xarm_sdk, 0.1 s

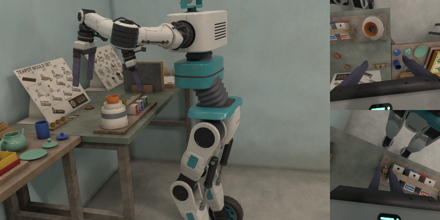R 383 -7 95, -24 -11 -96, -42 91 0, 27. L 406 421 233, 20 6 -98, -26 97 0, 128. Base. Camera -534 1506 496, 44 -85 -29, -90 -44 -6
right.set_servo_cartesian([382.5, -7.2, 95.3, 179.8, -15.4, -154.9])
right.set_gripper_position(178)
left.set_servo_cartesian([405.6, 421.0, 232.6, 179.9, 12.2, -165.1])
left.set_gripper_position(850)
base.move(0.0, 0.0, 0.0)

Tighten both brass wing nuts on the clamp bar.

right.set_servo_cartesian([382.5, -7.3, 109.3, 179.6, -14.9, -154.9])
right.set_gripper_position(331)
left.set_servo_cartesian([405.7, 419.5, 243.6, 179.9, 12.2, -163.6])
left.set_gripper_position(584)
